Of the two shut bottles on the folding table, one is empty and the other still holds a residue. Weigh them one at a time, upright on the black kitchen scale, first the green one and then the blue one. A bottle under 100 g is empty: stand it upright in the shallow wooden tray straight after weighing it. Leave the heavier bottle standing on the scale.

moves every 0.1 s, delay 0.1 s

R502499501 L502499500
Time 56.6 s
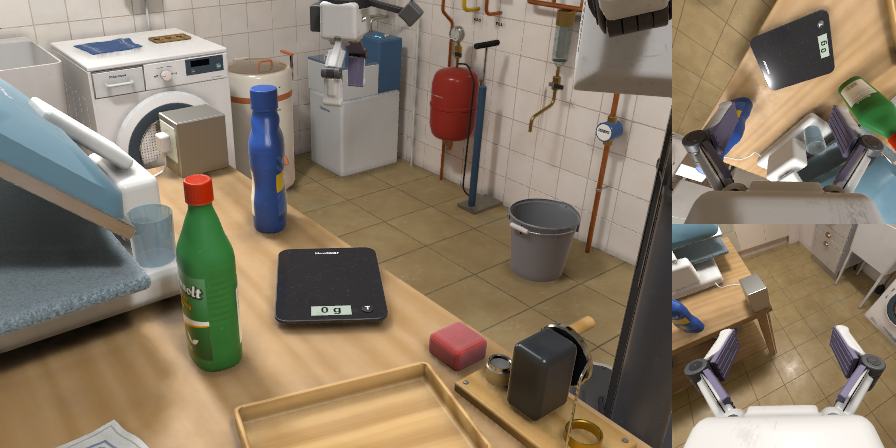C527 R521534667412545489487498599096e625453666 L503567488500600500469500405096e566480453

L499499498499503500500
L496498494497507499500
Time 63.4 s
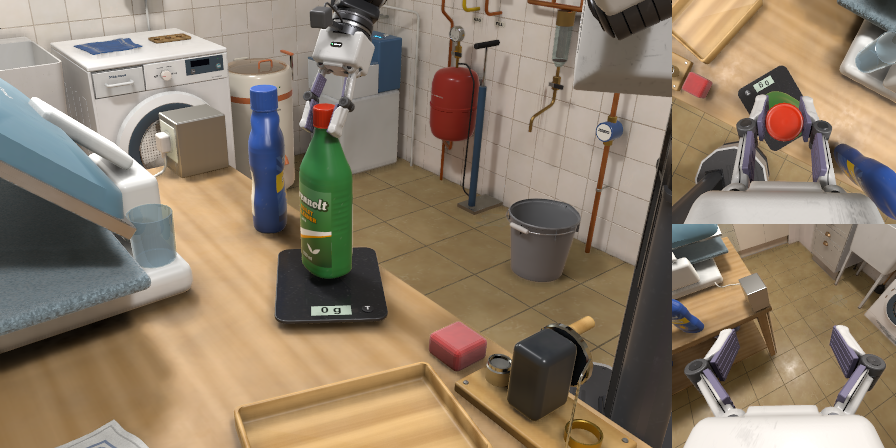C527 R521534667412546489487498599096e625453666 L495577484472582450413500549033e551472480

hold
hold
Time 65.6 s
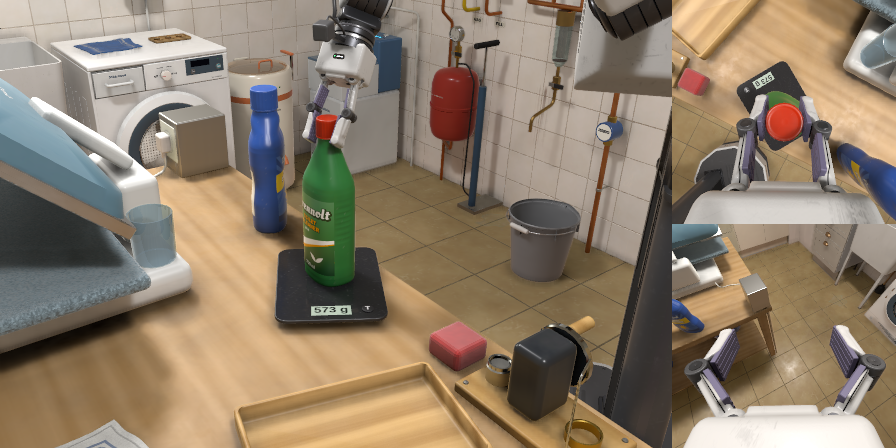C527 R521534667412545489487498599096e625453666 L496581485472582450413500549033e548474482

L501499500
hold
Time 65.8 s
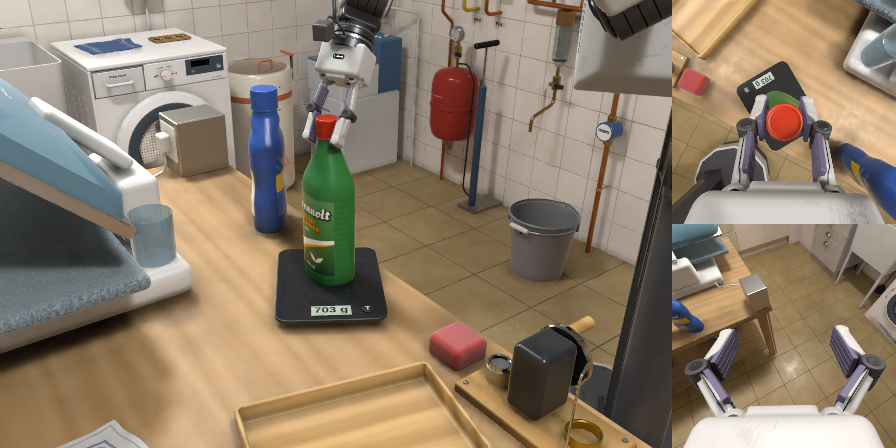C527 R521534667412545489487498599096e625453666 L496581485472582450413500549033e548474482

hold
hold
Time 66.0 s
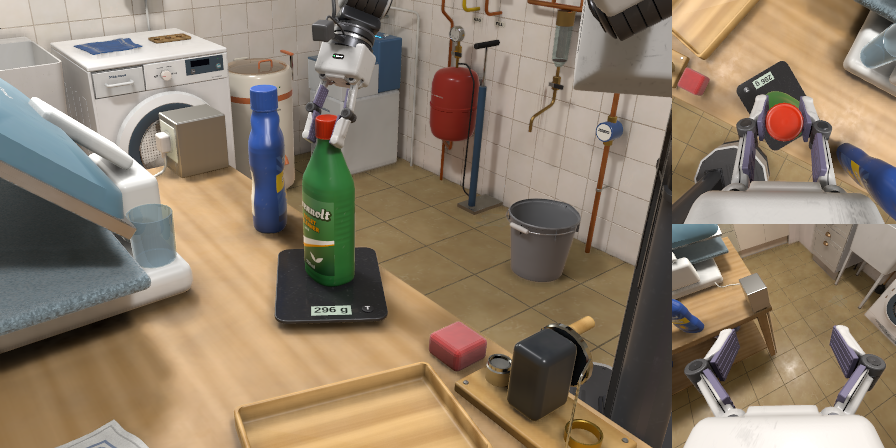C527 R521534667412546489487498599096e625453666 L495581485472582450413500549033e549474482

L501500500500500500534
hold
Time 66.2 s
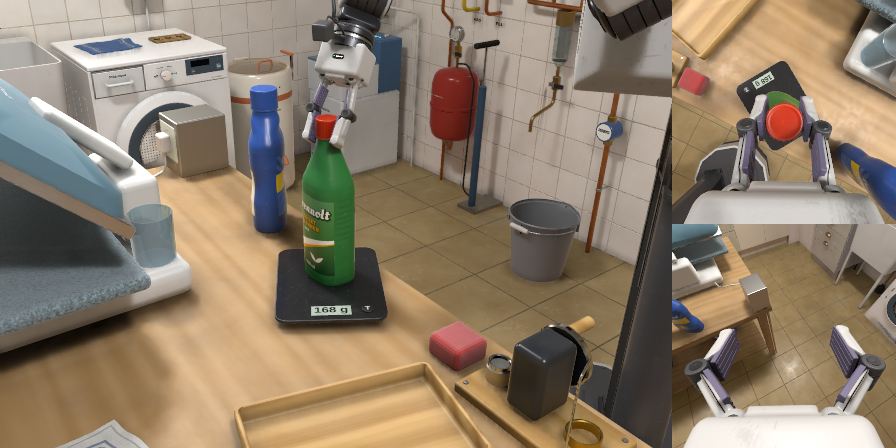C527 R521534667412546489487498599096e625453666 L495581485472582450413500549033e549474482

hold
hold
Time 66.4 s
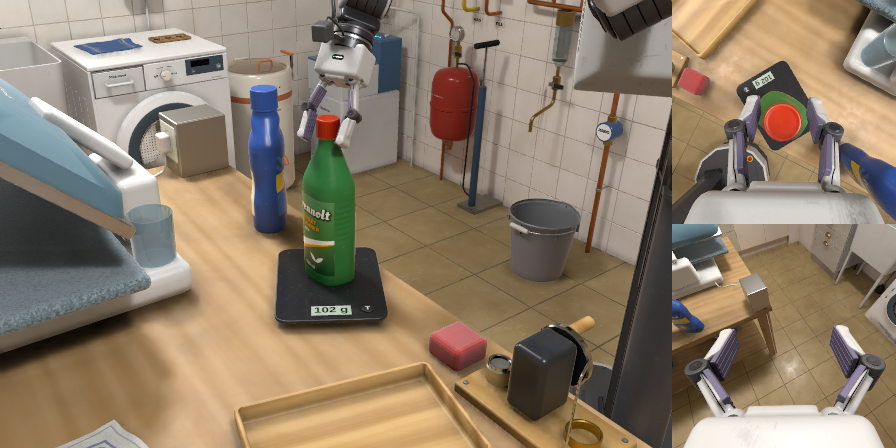C527 R521534667412546489487498599096e625453666 L495581485472582450413500549063e548474482

hold
hold
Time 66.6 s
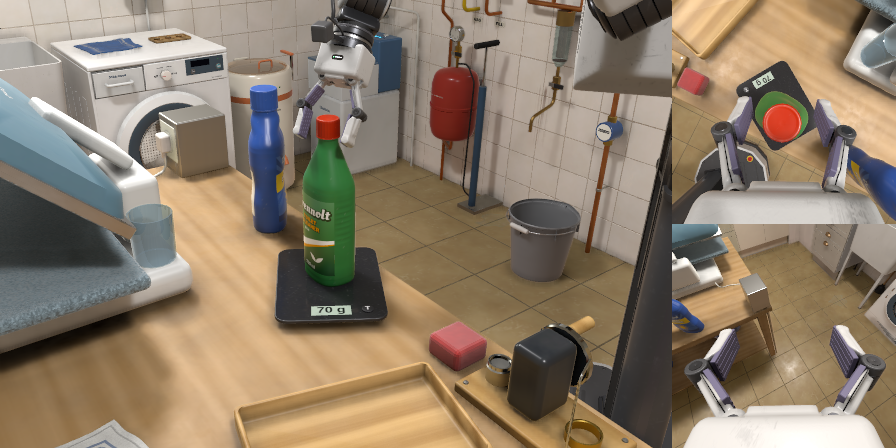C527 R521534667412546489487498599096e625453666 L495581485472582450413500549068e548474482

hold
hold
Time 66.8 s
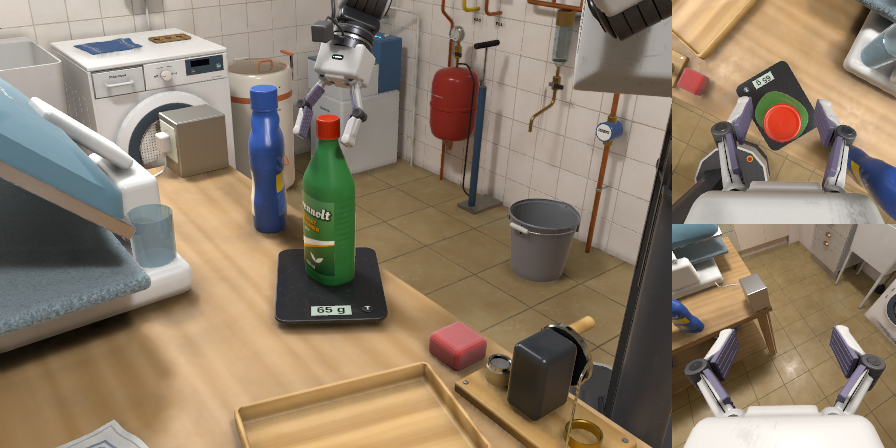C527 R521534667412546489487498599096e625453666 L495581485472582450413500549068e548474482

hold
hold
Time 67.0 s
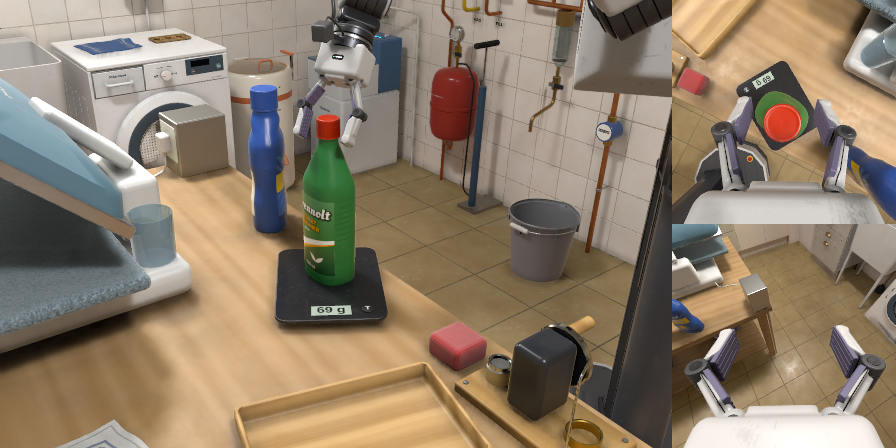C527 R521534667412546489487498599096e625453666 L495581485472582450413500549068e548474482

hold
hold
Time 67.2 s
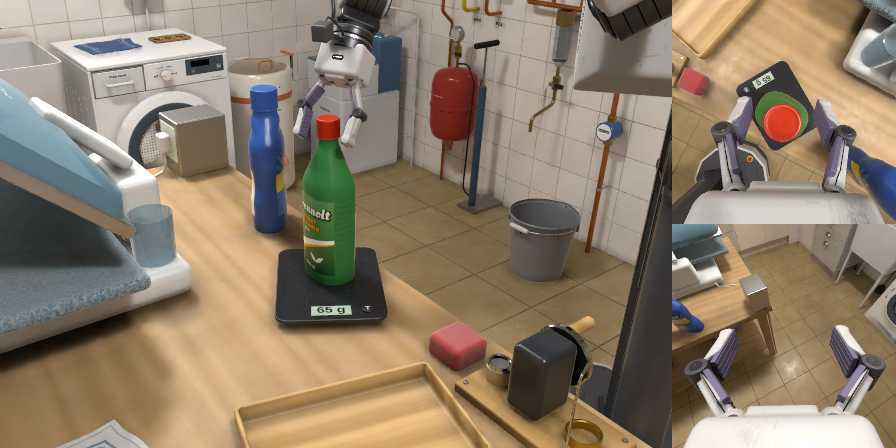C527 R521534667412546489487498599096e625453666 L495581485472582450413500549068e548474482

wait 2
L502499500500500501461
hold
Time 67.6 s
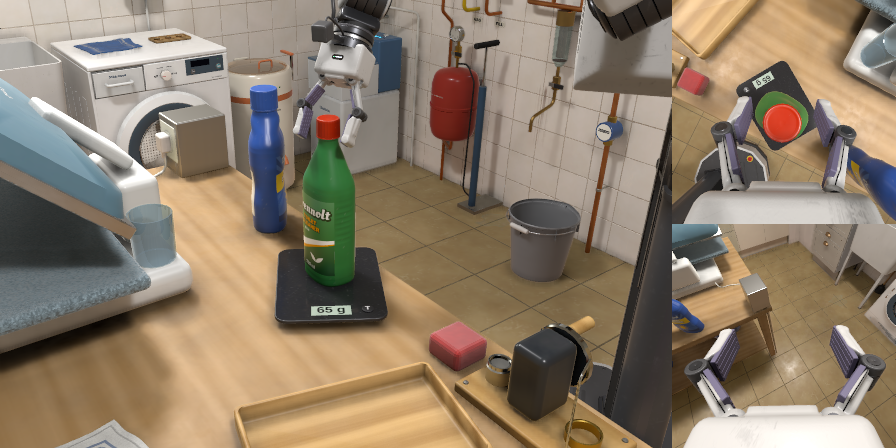C527 R521534667412546489487498599096e625453666 L495581485472582450413500549068e548474482

L502499500500500500500
hold
